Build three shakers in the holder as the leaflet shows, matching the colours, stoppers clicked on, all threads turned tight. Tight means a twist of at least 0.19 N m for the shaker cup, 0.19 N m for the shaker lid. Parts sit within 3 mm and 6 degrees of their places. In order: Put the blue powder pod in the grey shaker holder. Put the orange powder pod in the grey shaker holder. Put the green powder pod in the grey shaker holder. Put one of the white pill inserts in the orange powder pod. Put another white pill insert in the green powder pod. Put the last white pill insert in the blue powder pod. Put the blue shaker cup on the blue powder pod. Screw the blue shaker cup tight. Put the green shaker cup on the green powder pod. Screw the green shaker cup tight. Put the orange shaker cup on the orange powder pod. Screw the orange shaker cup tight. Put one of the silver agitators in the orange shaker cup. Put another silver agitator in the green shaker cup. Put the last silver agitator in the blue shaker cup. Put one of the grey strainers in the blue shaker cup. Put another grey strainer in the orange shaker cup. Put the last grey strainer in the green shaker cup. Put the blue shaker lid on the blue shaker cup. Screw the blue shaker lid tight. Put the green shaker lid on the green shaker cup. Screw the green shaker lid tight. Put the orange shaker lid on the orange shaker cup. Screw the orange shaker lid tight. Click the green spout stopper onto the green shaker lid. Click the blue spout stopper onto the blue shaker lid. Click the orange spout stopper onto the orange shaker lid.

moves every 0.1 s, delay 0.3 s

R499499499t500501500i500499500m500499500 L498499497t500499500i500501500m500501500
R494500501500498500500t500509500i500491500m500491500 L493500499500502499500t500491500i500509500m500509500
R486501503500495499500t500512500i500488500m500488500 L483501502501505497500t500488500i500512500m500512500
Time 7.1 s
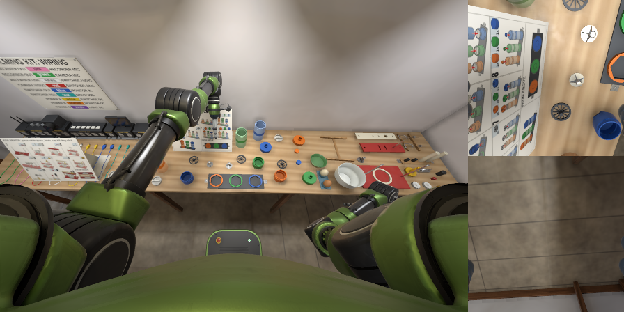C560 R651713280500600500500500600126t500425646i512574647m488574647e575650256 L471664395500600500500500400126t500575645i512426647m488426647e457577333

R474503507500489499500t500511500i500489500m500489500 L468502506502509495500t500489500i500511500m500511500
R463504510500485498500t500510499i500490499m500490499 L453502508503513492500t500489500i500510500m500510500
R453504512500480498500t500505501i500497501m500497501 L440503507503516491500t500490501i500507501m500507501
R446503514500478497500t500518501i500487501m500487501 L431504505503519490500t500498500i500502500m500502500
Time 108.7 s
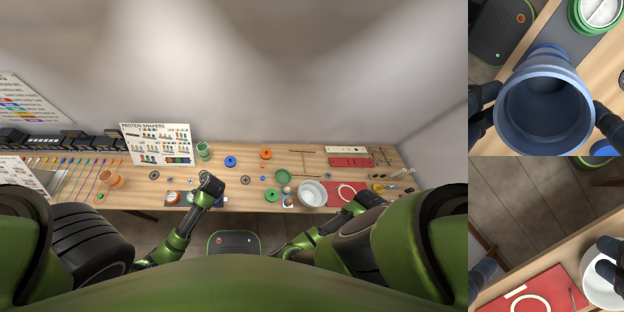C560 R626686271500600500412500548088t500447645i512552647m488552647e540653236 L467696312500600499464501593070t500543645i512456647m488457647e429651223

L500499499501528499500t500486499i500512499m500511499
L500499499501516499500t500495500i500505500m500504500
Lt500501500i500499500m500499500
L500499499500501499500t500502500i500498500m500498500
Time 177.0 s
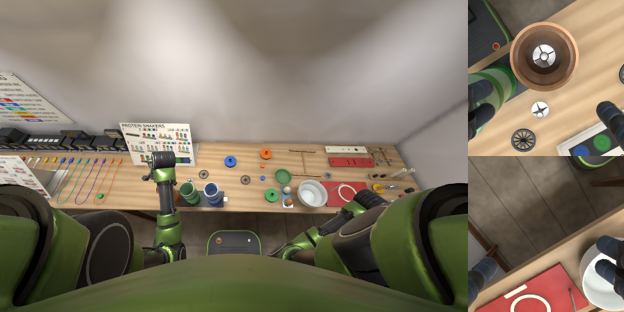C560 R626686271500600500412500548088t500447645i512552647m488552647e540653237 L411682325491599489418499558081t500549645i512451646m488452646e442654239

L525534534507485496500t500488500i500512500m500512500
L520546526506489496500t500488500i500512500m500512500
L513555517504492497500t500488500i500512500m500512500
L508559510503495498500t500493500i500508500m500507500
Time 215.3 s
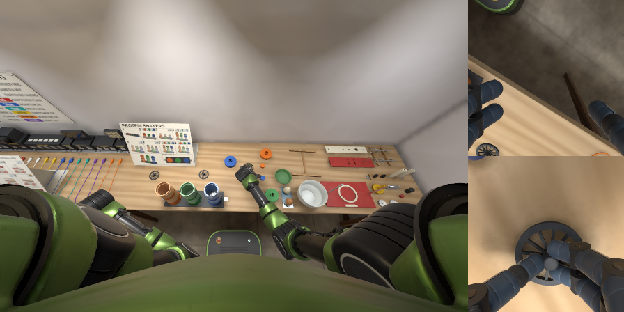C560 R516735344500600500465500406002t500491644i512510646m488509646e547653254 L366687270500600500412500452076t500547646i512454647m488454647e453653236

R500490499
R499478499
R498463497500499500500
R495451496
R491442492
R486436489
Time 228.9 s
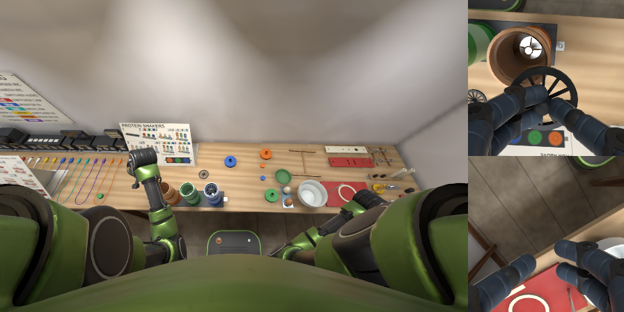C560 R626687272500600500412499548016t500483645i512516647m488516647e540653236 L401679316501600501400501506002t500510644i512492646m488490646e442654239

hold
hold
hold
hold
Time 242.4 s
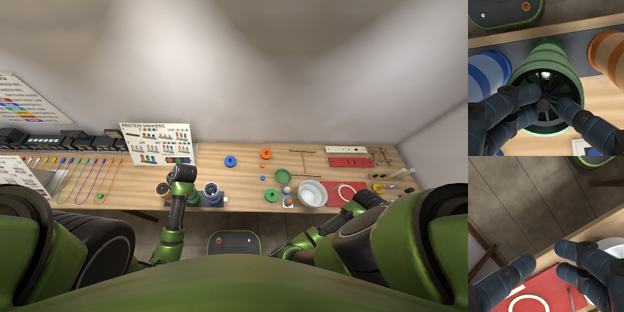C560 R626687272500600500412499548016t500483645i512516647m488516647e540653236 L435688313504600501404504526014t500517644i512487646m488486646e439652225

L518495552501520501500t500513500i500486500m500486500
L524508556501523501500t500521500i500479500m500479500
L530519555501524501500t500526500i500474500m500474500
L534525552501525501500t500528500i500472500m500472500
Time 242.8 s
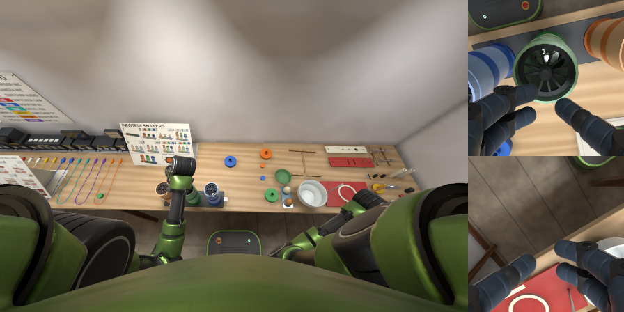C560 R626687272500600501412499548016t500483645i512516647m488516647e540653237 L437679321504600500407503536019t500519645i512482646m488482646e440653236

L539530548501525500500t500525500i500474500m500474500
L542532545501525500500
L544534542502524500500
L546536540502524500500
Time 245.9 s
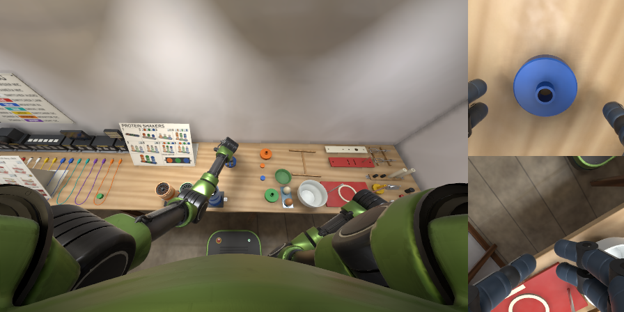C560 R626687272500600500412499548016t500483645i512516647m488516647e539653236 L487719376500600500483500599103t500561645i512440646m488440647e458644282

L501531500501500500500t500496500i500505500m500504500
L500520499t500488500i500512500m500511500
L499511499t500488500i500512500m500511500
L499504499t500488500i500512500m500511500
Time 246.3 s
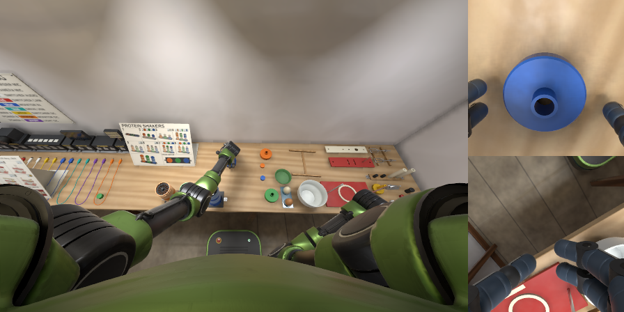C560 R626687272500600500412499548016t500483645i512516647m488516647e539653236 L489731376500600499482500598103t500561645i512440646m488440647e461640287

Lt500495500i500505500m500511500
Lt500499500i500501500m500505500
Lt500496500i500503500m500501500
Lt500488500i500508500m500505500
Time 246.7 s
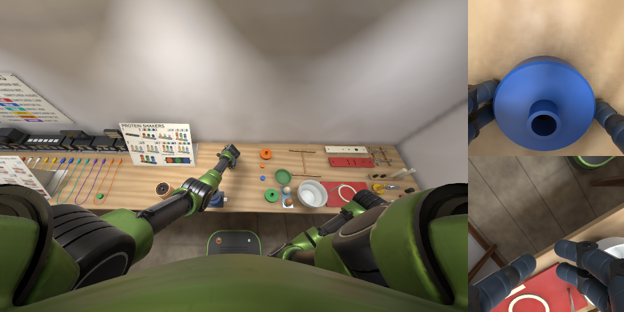C560 R626687272500600501412499548016t500483645i512516647m488516647e539653236 L489735377500600500482500598079t500549645i512452646m488453647e461639289

Lt500482499i500513500m500511500
L499498498t500481498i500514499m500513499
L499490498i500516499m500514499
L499479498t500482498
L499464497500499500500
L497452493500498500500
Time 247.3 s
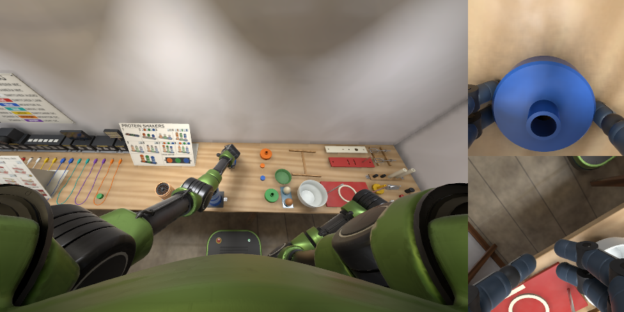C560 R626687272499600500412499548016t500483645i512516647m488516647e539653236 L489735376500600500482500598076t500546645i512453646m488453647e461639289

L495443486500495500500
L492438479500493500500
L489437471500490500500
L487439464500487500500
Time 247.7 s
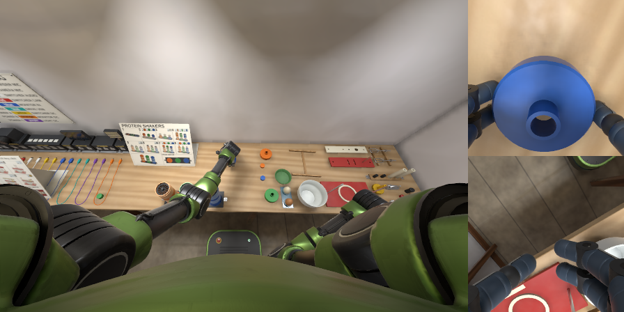C560 R626687272499600500412499548016t500483645i512516647m488516647e539653236 L489720375500600501479499598076t500546645i512453646m488453647e458644281

L485443458499484500500
L483448453499482500500
L481452449499481500500
L480457446499479500500
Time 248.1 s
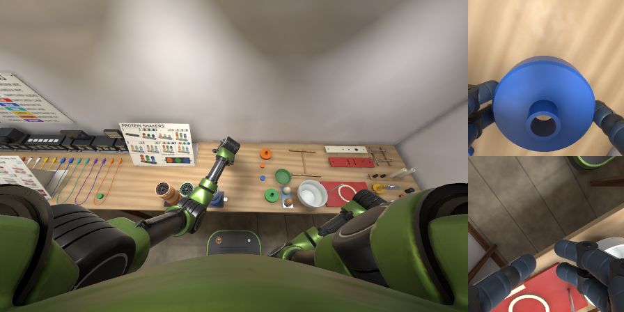C560 R626687272499600500412499548016t500483645i512516647m488516647e539653236 L485701364500600501466499594076t500546645i512453646m488453647e454649270

L479461443499478500500
L478464441499477500500
L477467439499477500500
L477470438499476500500
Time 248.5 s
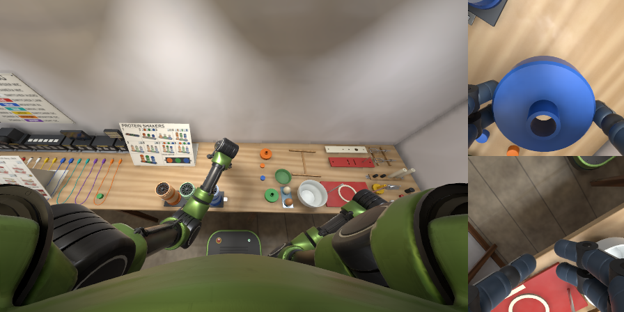C560 R626687272499600500412499548016t500483645i512516647m488516647e539653236 L479688348500600501447499585076t500546645i512453646m488453647e449652259

L477476437499475500500
L477482437499475500500
L478496440499477501500
L480510447500479501500
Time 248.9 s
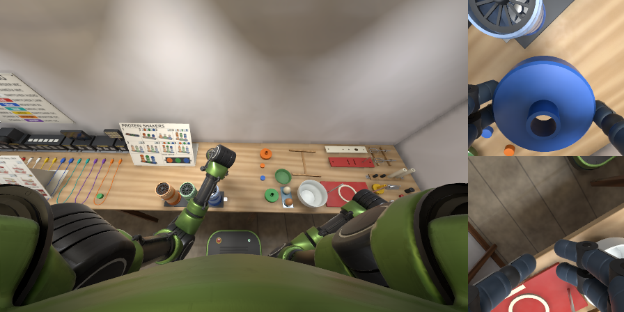C560 R626687272500600500412499548016t500483645i512516647m488516647e539653236 L472679329501600501427500569076t500546645i512453646m488453647e444653248

L485522461499485501500
L491525477
L496519489
L498511496
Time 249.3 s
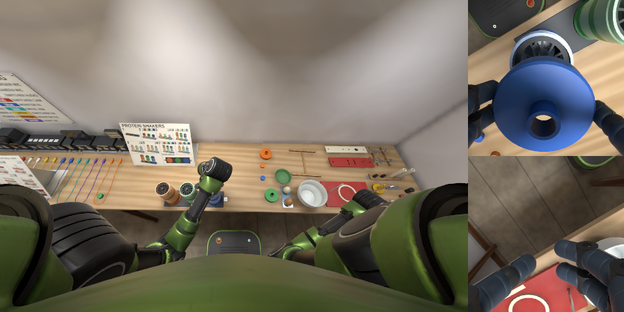C560 R626687272500600500412499548016t500483645i512516647m488516647e540653236 L467681314500600501415499552076t500546645i512453646m488453647e437653237

hold
hold
hold
hold
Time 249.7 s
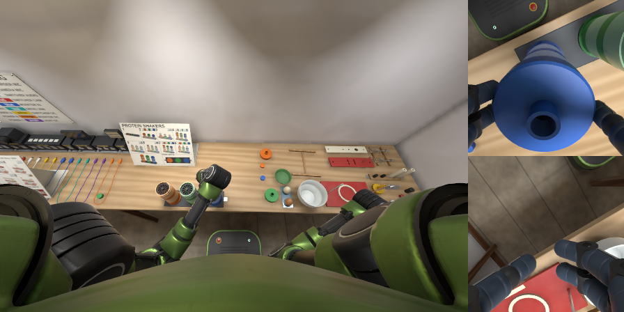C560 R626687272500600500412499548016t500483645i512516647m488516647e539653236 L466685312500600500414500550076t500546645i512453646m488453647e435653234

L500501499
L500502500
L500505500
L500508500
L499511499
L499511499
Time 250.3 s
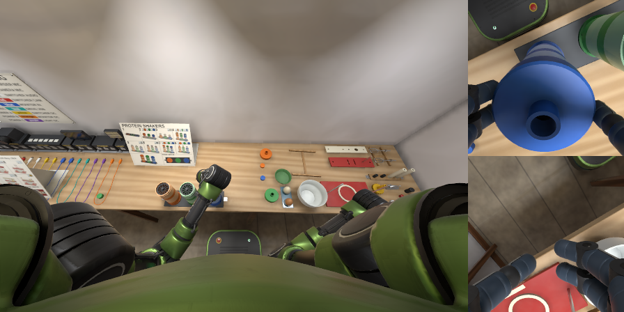C560 R626687272500600500412499548016t500483645i512516647m488516647e539653236 L466686312500600500414500550076t500546645i512453646m488453647e435653235

L499508499
L499504499501503499500
L500502499500519499500
L500501499500538500500
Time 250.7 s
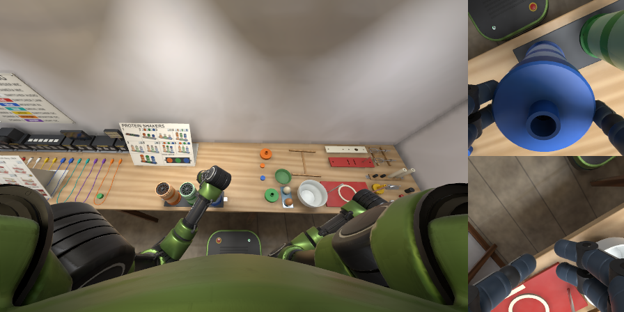C560 R626687272500600500412499548016t500483645i512516647m488516647e539653236 L466689313500600500414500550076t500546645i512453646m488453647e435653234

L500501499500553500500
L500501499501561500500
L500501499501564500500
L500501499501564500500
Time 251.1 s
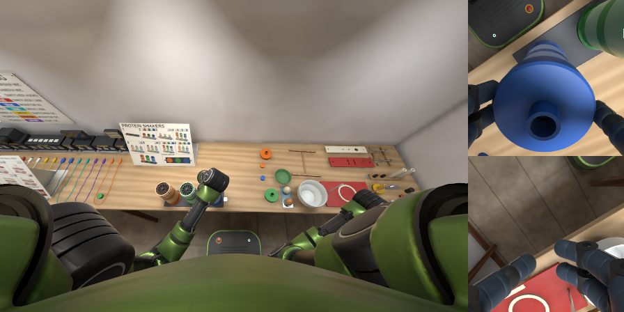C560 R626687272500600500412499548016t500483645i512516647m488516647e539653236 L466690313500600499438501579076t500546645i512453646m488453647e432652229

L500501499501558500500
L500501499502548499500
L500501500502532499500
L500501500501518499500
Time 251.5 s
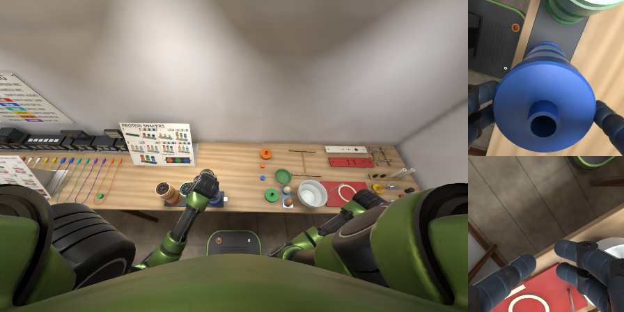C560 R626687272500600501412499548016t500483645i512516647m488516647e540653236 L467690313500600499492501600076t500546645i512453646m488453647e429650220

hold
hold
hold
hold
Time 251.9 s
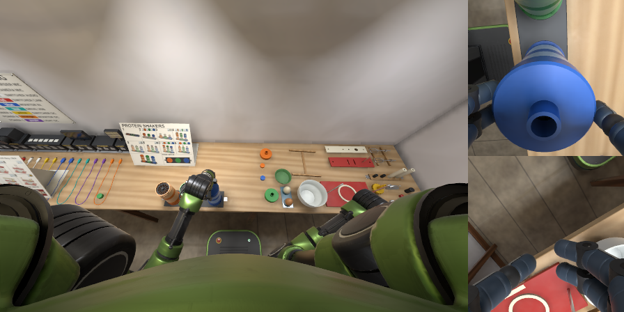C560 R626687272500600501412499548016t500483645i512516647m488516647e539653237 L467690313500600500520500598076t500546645i512453646m488453647e430649217

Lt500487499i500512500m500510500
L499501499500499500500t500495500i500504500m500504500
L499501499500498500500t500501500i500499500m500499500
L499501499500494500500t500502500i500498500m500498500
L499501499500477500500t500503500i500497500m500497500
L499501499500457500500t500504500i500496500m500496500
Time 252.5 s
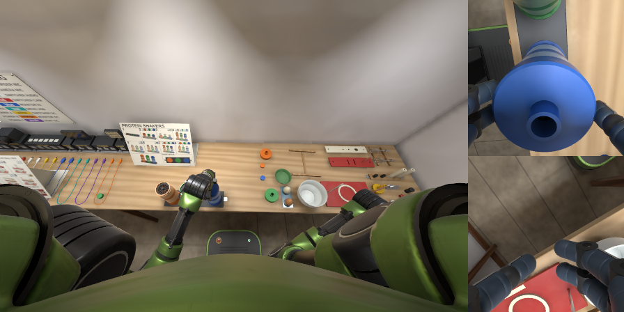C560 R626687272500600501412499548016t500483645i512516647m488516647e539653236 L467690313500600500520500598078t500547645i512452646m488452646e430649217

L499500499500441500500t500508500i500494500m500494500
L499499500501433500500i500496500m500496500
L499498501501430500500t500503500
L500498501501430501500
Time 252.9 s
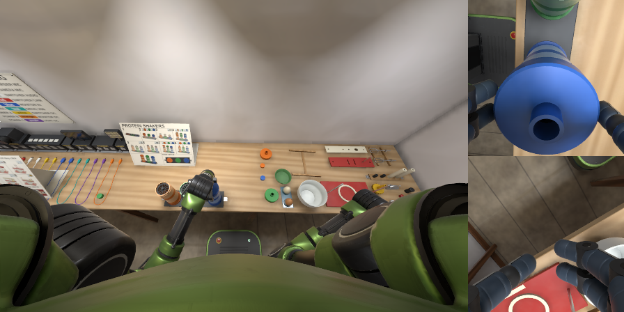C560 R626687272500600501412499548016t500483645i512516647m488516647e540653236 L466690312500600499485501599087t500552645i512448646m488448647e429650220

L500498500500437501500
L500499499500448501500t500495500i500505500m500504500
L500499499500466501500t500487500i500513500m500512500
Lt500487500m500512500
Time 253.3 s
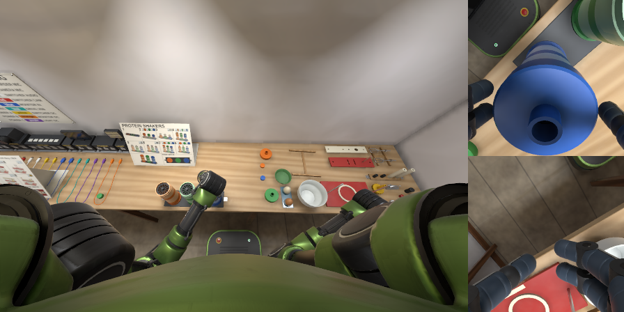C560 R626687272500600501412499548016t500483645i512516647m488516647e539653236 L466690312501600500423500564092t500556645i512446646m488446647e433652231

L499499499500494500500t500495500i500504500m500503500
L499499499499503500500t500490500i500507500m500506500
L499500499500521500500t500484499i500512500m500512500
L500500499500541500500t500482499i500513500m500514500
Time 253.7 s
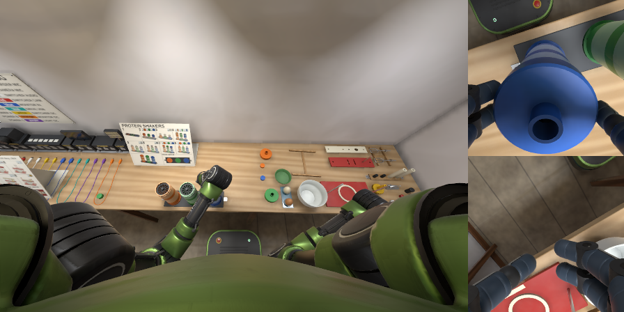C560 R626687272500600500412499548016t500483645i512516647m488516647e539653236 L466690312500600501408500539078t500548645i512453646m488452647e435653235

L500500499500556500500t500481498i500516499m500516499
L500500499500563500500
L500500499501566500500
L500500500501566500500
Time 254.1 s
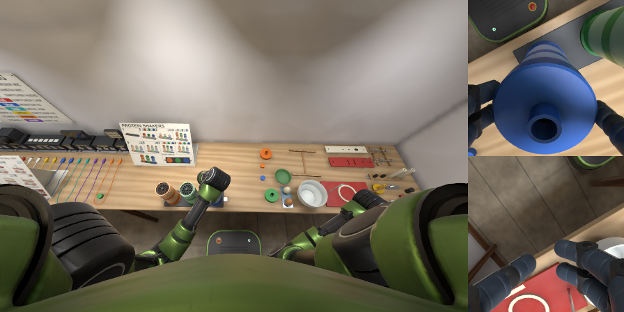C560 R626687272500600500412499548016t500483645i512516647m488516647e539653236 L466690312500600499431501572076t500546645i512454646m488453647e432652231

L500500500502559500500
L500500500502550499500
L501499500501537499500
L500499500501525499500t500486499i500512499m500512499
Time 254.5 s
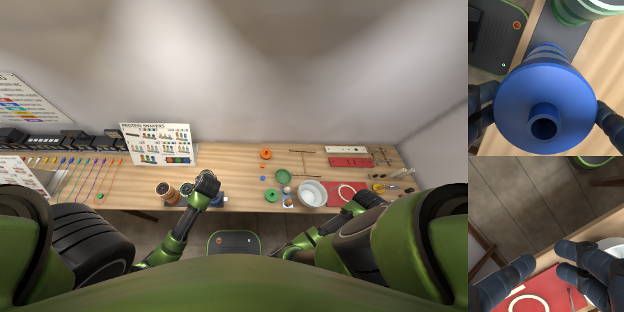C560 R626687272500600500412499548016t500483645i512516647m488516647e540653236 L467690313499600499485501599076t500546645i512454646m488453647e429650221

Lt500495500i500504500m500504500
Lt500501500i500499500m500499500
L500499499500500500500t500502500i500498500m500498500
L500500499500495500500t500503500i500497500m500497500
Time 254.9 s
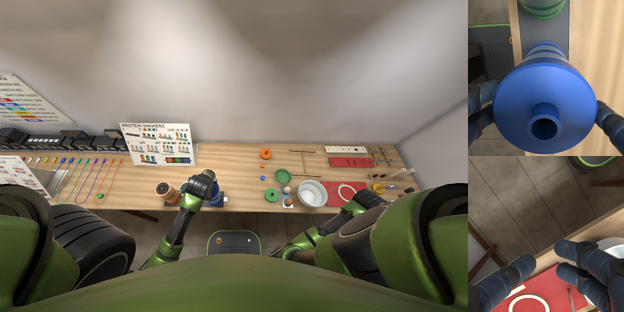C560 R626687272500600501412499548016t500483645i512516647m488516647e540653236 L467690313500600500519500598077t500547645i512453646m488452647e430649217

L500500499500477500500t500504500i500496500m500496500
L499500499500458500500t500508500i500494500m500494500
L499500499500441500500t500506500i500496500m500496500
L499499500501433500500t500503500m500498500
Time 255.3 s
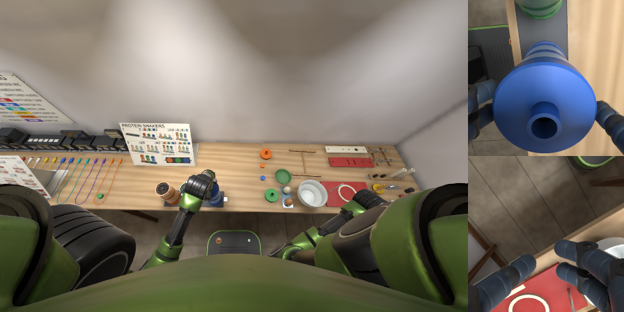C560 R626687272500600501412499548016t500483645i512516647m488516647e540653236 L467690312500600500508500600085t500551645i512449646m488449647e429649218

L499499501501430500500
L499499501501430500500
L499499500501437501500
L499499499500447501500t500495500i500505500m500504500
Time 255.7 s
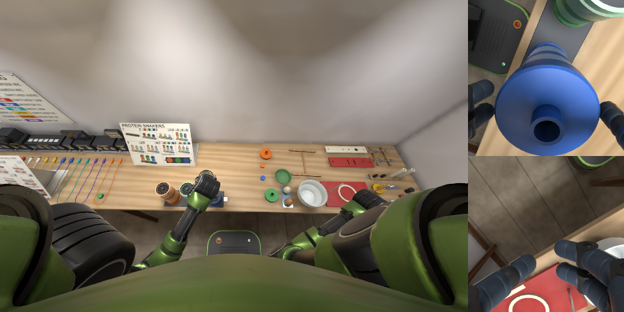C560 R626687272500600501412499548016t500483645i512516647m488516647e540653236 L466690312501600500443501582092t500555645i512447646m488446647e430651225

L500499499500466501500t500487500i500512500m500512500
Li500512500m500512500
L499499499499494500500t500497500i500502500m500501500
L499499499499503500500t500493500i500505500m500503500
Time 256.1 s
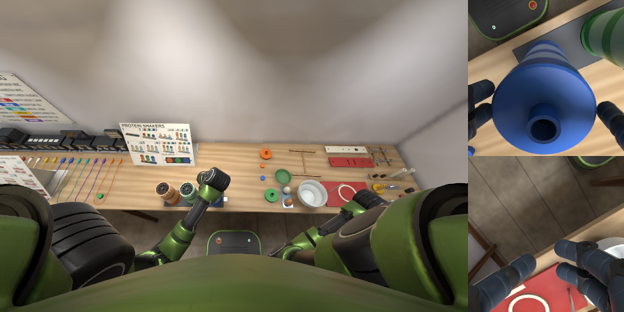C560 R626687272500600500412499548016t500483645i512516647m488516647e539653236 L466690312500600501409500541079t500548645i512452646m488452647e435653234

L499500499499521500500t500486500i500510500m500508500
L500500499500541500500t500483499i500513500m500512500
L500500499500556500500t500482498i500517499m500515499
L500500499501564500500
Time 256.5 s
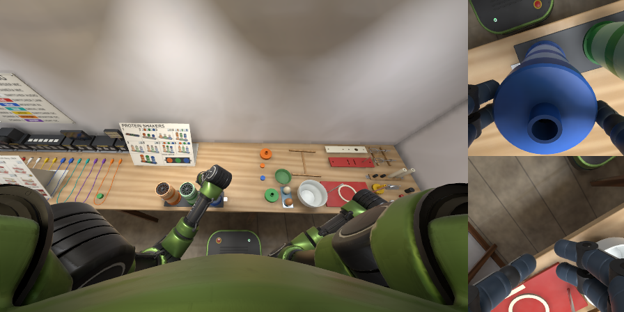C560 R626687272500600500412499548016t500483645i512516647m488516647e539653236 L466690312500600500410500543077t500547645i512452646m488452647e435653235

L500500499501566500500
L501500499501566500500
L501499500501559500500
L501499500502550499500
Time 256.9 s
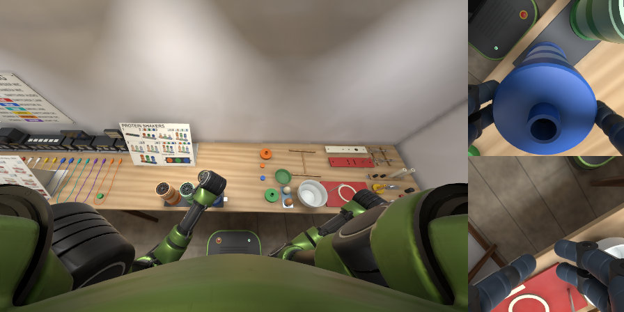C560 R626687272500600500412499548016t500483645i512516647m488516647e540653236 L466690312500600499453501588076t500546645i512453647m488453647e430651226

L500499500502537499500
L500499500501525499500t500486499i500512499m500510499
Lt500495500i500504500m500504500
Lt500501500i500499500m500499500
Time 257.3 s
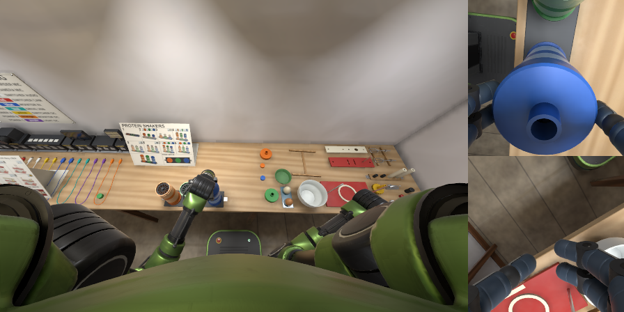C560 R626687272500600500412499548016t500483645i512516647m488516647e540653236 L467690313500600500512500599076t500546645i512453647m488453647e429649218

L500499499500500499500t500502500i500498500m500498500
L499499499500495499500t500503500i500497500m500497500
L499500499500477500500t500504500i500496500m500496500
L499500499500458500500t500508500i500494500m500494500
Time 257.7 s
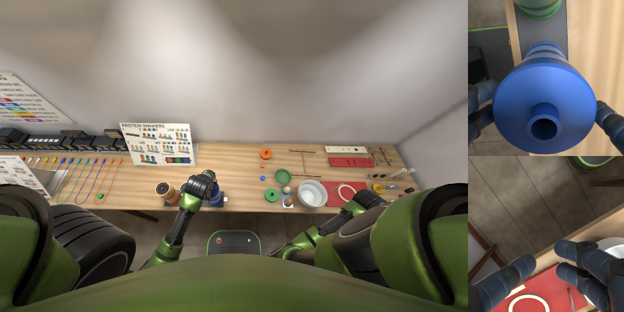C560 R626687272500600501412499548016t500483645i512516647m488516647e540653236 L467690313500600500520500598080t500548645i512451646m488451646e430649217

L499500499500441500500t500506500i500497500m500496500
L499500500501433500500m500498500
L499499501501430500500
L499499500501430501500
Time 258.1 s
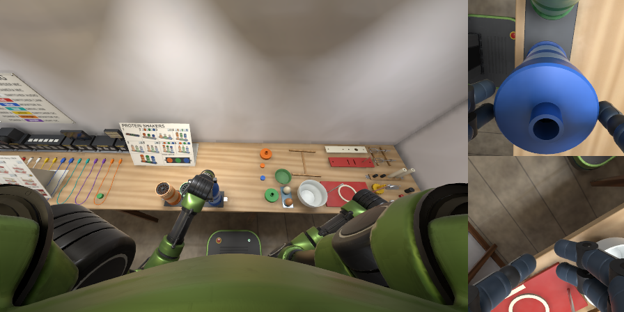C560 R626687272500600501412499548016t500483645i512516647m488516647e540653236 L467691312500600499486501599091t500555645i512446647m488446647e429650221

L499499500500437501500
L499499499500447501500t500495500i500504500m500504500
L500499499500466501500t500487500i500512500m500512500
Li500512500m500512500
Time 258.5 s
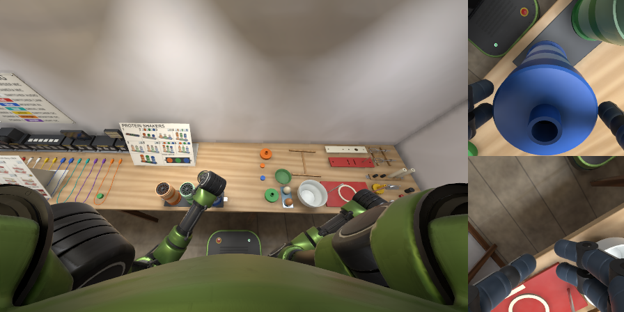C560 R626687272500600500412499548016t500483645i512516647m488516647e539653236 L466691312501600501423500564092t500556645i512446647m488446647e432652230

L499499499499494500500t500496500i500503500m500503500
L499499499499503500500t500492500i500505500m500505500
L499499499500521500500t500485499i500510500m500510500
L500500499500541500500t500482499i500513500m500513500
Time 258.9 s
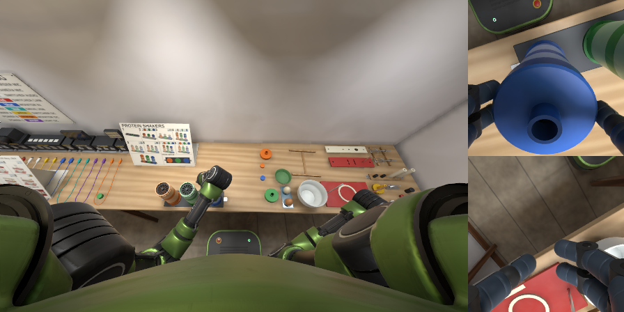C560 R626687272500600500412499548016t500483645i512516647m488516647e539653236 L466690312500600501408500539079t500548645i512453647m488452647e435653235

L500500499500556500500t500481498i500516499m500516499
L500500499500563500500
L500500499501566500500
L501500499501566500500
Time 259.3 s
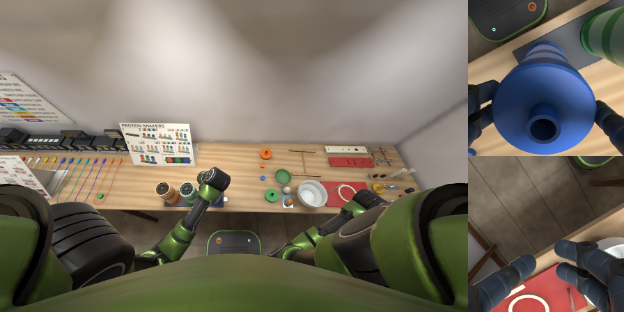C560 R626687272500600500412499548016t500483645i512516647m488516647e539653236 L466691312500600499431501572076t500546645i512453647m488453647e432652230

L501499500502559500500
L501499500502550499500
L500499500501537499500
L500499500501526499500
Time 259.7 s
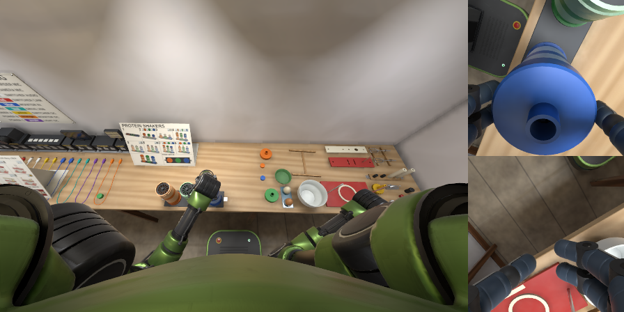C560 R626687272500600500412499548016t500483645i512516647m488516647e540653236 L467691312499600499484501599076t500546645i512453647m488453647e429650221

hold
hold
hold
hold
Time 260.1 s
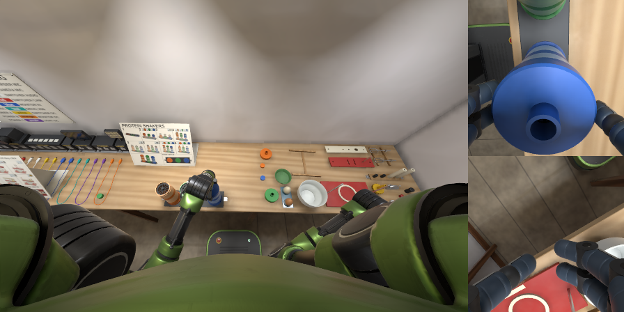C560 R626687272500600501412499548016t500483645i512516647m488516647e540653236 L467691313500600500518500598076t500546645i512453647m488453647e430649217

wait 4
L500499499
hold
hold
Lt500491500i500508500m500508500
L500499499500499500500t500499500i500500501m500500501
L500499499500498500500t500501500i500498500m500498500
L500499499500494500500t500503500i500497500m500497500
L500499499500477500500t500504500i500497500m500497500
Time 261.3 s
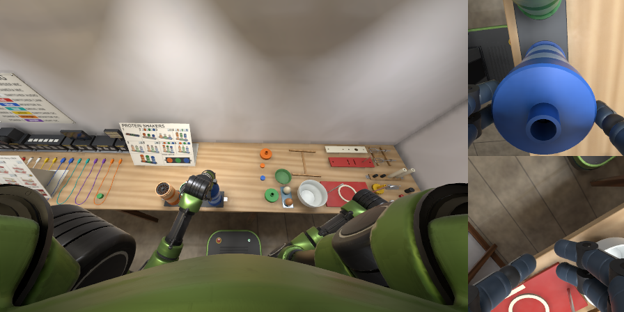C560 R626687272500600501412499548016t500483645i512516647m488516647e540653236 L467691313500600500520500598078t500547645i512453647m488452647e430649217

L499500499500458500500t500508500i500494500m500494500
L499500499500442500500i500496500m500496500
L499500500501433500500t500504500
L499499501501430500500
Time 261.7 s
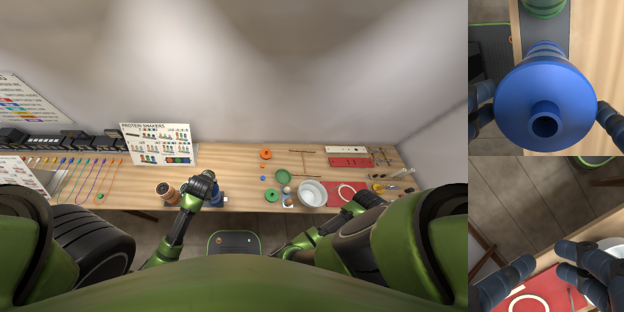C560 R626687272500600501412499548016t500483645i512516647m488516647e540653236 L467690312500600500501500600086t500552645i512449647m488448647e429650219

L499499501501430500500
L499498500500437500500
L499499499500447501500t500495501i500503500m500503500
L500499499500466501500t500487501i500511500m500511500
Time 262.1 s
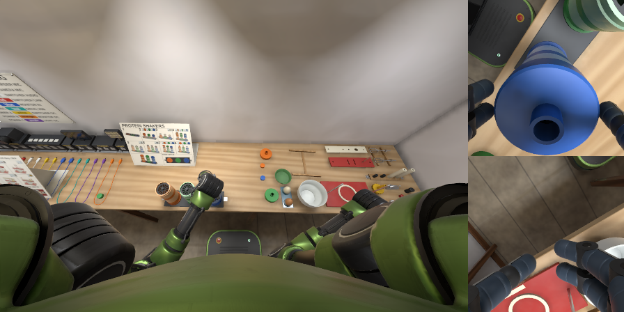C560 R626687272500600501412499548016t500483645i512516647m488516647e539653236 L466691312501600500429501570092t500555645i512446647m488446647e431652228

Lt500487500m500511500
Lt500500499i500499500m500499500
L499499499499503500500t500497500i500502500m500502500
L499499499499521500500t500490500i500508500m500508500
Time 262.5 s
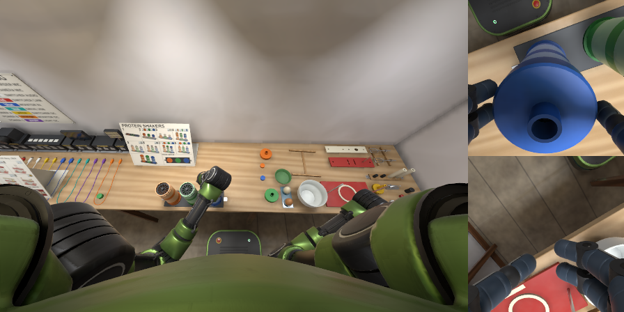C560 R626687272500600500412499548016t500483645i512516647m488516647e539653236 L466690312500600501408500540078t500548646i512452647m488452647e435653235

L500500499500541500500t500482499i500513500m500514500
L500500499500556500500i500512499
L500500499501564500500t500482498i500514499m500515499
L500500499501566500500
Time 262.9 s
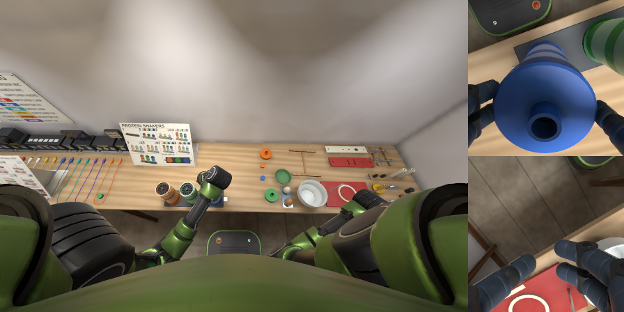C560 R626687272500600500412499548016t500483645i512516647m488516647e539653236 L466690312500600500416500554077t500547646i512453647m488452647e434653233

L501500499501566500500i500514499
L501500500501559500500
L501500500502550499500
L500499500502537499500
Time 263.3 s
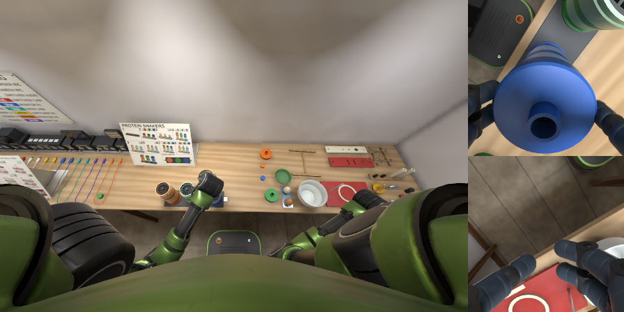C560 R626687272500600500412499548016t500483645i512516647m488516647e540653236 L467691312500600499477501597076t500546645i512453647m488453647e429651223

L500499500501525499500t500487499i500511499m500511499
Lt500496500i500504500m500504500
Lt500501500i500499500m500499500
L500499499500501500500t500502500i500498500m500498500
